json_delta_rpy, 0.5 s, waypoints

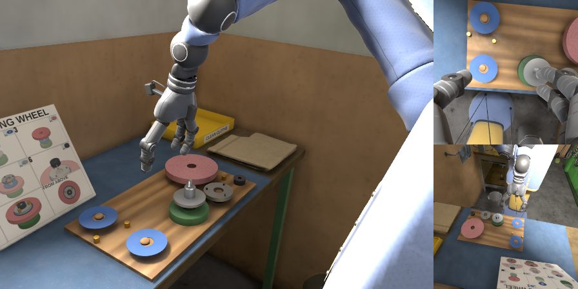R 619 -12 247, 24 2 -97, 14 -99 1, 102, tips 0 -63 177, 15 61 178, -15 61 178. Base. Camera 55 511 632, 56 -71 -42, -76 -64 7

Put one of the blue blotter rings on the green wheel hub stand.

{"arm": {"position": {"x": -13.6, "y": 70.8, "z": -163.5}, "rotation": {"roll": -2.2, "pitch": 13.7, "yaw": 1.0}, "grip": 0.72, "thumb": {"thumb_x": 0.0, "thumb_y": -3.6, "thumb_z": -0.6}, "index": {"index_x": 0.0, "index_y": 4.5, "index_z": 0.0}, "middle": {"middle_x": 0.0, "middle_y": 4.5, "middle_z": 0.0}}}
